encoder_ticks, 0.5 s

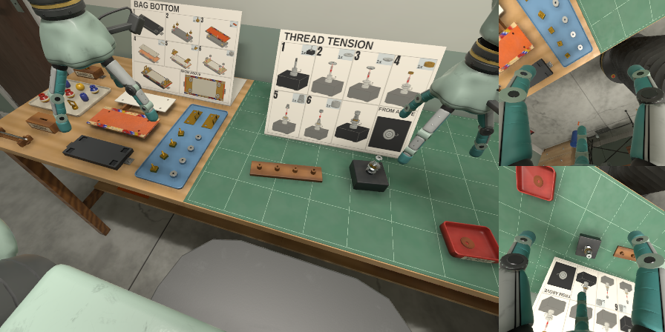R joints 109 36 -97 90 -113 115 111, 530 -197 1009, 0 0 -100, 8 100 0, 142, tips 0 -83 147, 71 41 147, -71 41 147. L joints 126 71 -97 116 -121 139 -95, 360 378 1070, 0 0 -100, 0 -100 0, 142, tips 0 82 147, 71 -41 147, -71 -41 147. Torso joints 302. Base. Camera 98 26 1332, 60 21 -77, 32 -95 0
3283,2453,941,3074,761,3351,3306,142,0,-83,147,71,41,147,-71,41,147,3477,2856,945,3369,675,3632,964,142,0,82,147,71,-41,147,-71,-41,147,302,0,0,2048

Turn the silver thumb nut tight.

done
